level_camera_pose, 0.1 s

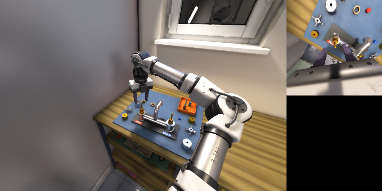R -12 364 474, 0 100 0, 94 0 34, 51. Base. Camera 527, 0 58 82, 100 0 0
R497591368500600500594500534051 B500500500

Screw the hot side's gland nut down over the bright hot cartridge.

R490589369500600500594500534051
